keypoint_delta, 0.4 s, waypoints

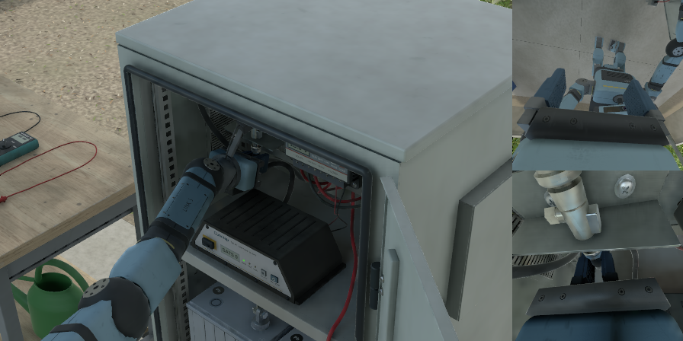R -20 907 1425, 57 29 77, 80 0 -60, 14. L -543 451 1193, 0 100 0, 73 0 -68, 94. Camera 1020, -1 55 84, 100 3 0

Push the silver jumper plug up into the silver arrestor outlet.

R500502500480504516524504482 L501500501
